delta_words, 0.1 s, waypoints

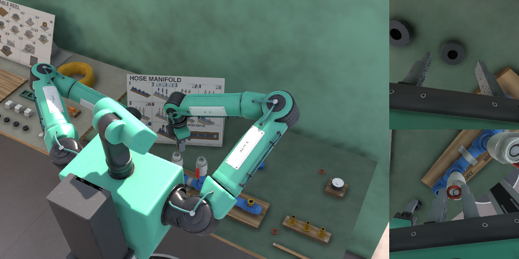R -109 1233 1126, 0 100 0, 40 0 -92, 22. L -306 1393 1231, -1 100 0, 100 1 0, 72. Base. Camera 1443, -3 71 70, 100 5 0

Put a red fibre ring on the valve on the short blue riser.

R left 3 down 2 near 1 tipright 1 close 22 L right 0 cw 1 B500500500
